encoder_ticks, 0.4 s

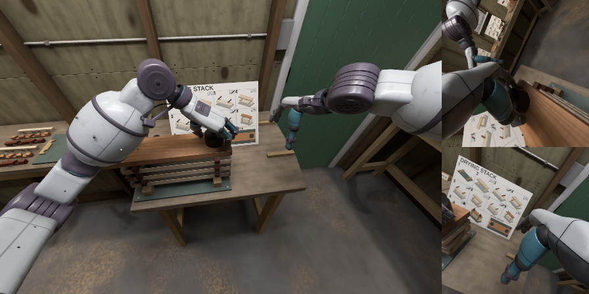R joints 128 75 -111 130 60 -56 66, 609 -270 1079, 2 16 -99, 100 4 3, 119, tips 21 -14 152, 30 128 154, 6 130 155. L joints 71 29 -42 118 79 -84 -50, 599 -30 1082, 36 -14 -92, 36 93 0, 77, tips 22 -9 154, 30 -106 155, 6 -105 155. Torso joints 499. Base. Camera 183 -9 1468, 68 -7 -73, -11 -99 0
3499,2903,781,3530,2733,1415,2797,119,21,-14,152,30,128,154,6,130,155,2852,2383,1567,3385,2944,1090,1482,77,22,-9,154,30,-106,155,6,-105,155,499,0,0,2048

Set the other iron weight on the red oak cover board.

3499,2903,781,3530,2733,1415,2796,119,21,-13,152,30,130,154,6,130,155,2869,2378,1572,3385,2956,1078,1495,81,22,-7,154,30,-108,155,6,-109,155,500,0,0,2048
